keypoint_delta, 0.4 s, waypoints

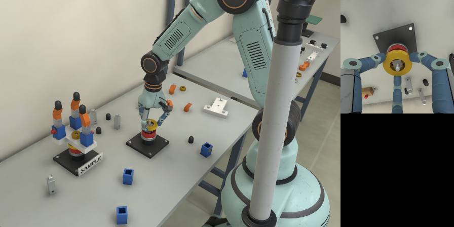R 0 706 948, 0 100 1, -99 0 -17, 52, tips 0 -34 146, 30 18 146, -29 18 146. Base. Camera 1609, 6 57 82, 99 -11 0

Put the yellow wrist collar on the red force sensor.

R500505500485500497515500502t500523491i471483486m529483485 B500500500
